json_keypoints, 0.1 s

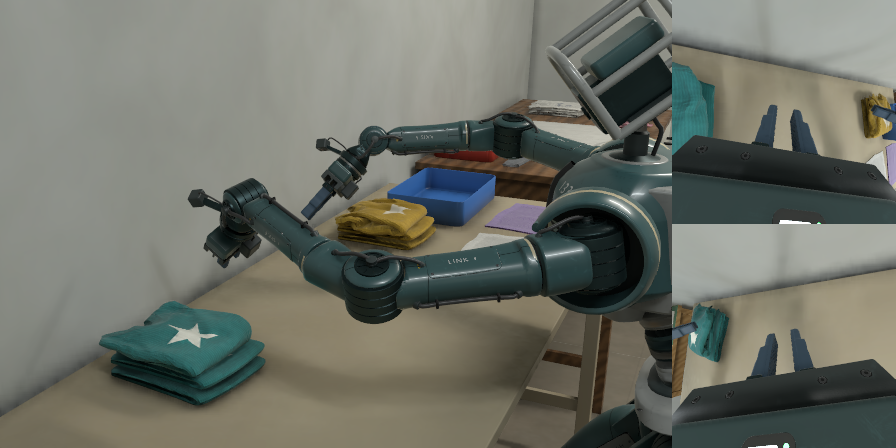R 695 -138 153, 49 52 -70, 31 -86 -41, 20. L 699 170 152, 51 -50 -70, -28 -87 42, 20. Base. Camera -114 1398 676, 42 -86 -30, -90 -44 0
{"right": {"points": [636.0, -199.4, 237.2, 688.7, -120.4, 161.1, 701.2, -154.7, 144.7]}, "left": {"points": [638.1, 230.3, 235.6, 693.6, 152.8, 160.0, 704.8, 187.7, 143.1]}, "base": [0.0, 0.0, 0.000]}

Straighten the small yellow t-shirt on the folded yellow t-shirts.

{"right": {"points": [635.7, -199.4, 237.5, 688.4, -120.4, 161.5, 700.9, -154.8, 145.0]}, "left": {"points": [637.7, 230.2, 235.9, 693.3, 152.7, 160.3, 704.5, 187.6, 143.5]}, "base": [-0.9, -36.3, 0.000]}
